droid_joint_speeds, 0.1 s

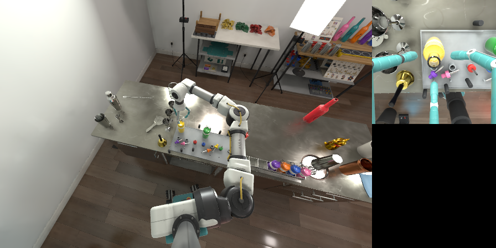R joints 91 26 -94 69 -88 87 8, 622 -77 214, 0 0 -100, -82 -57 0, 67, tips 0 -40 199, 35 20 199, -34 20 199. Torso joints 535. Base. Camera 43 -18 1143, 49 -8 -87, -17 -98 0

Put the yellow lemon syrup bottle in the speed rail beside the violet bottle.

[-0.07, -0.01, -0.03, -0.03, -0.04, -0.08, -0.01, 0.62, 0.000, 0.000, 0.000, 0.000, 0.000, 0.000, 0.000, 0.000, 0.000, 0.000, 0.000, 0.000, 0.00]
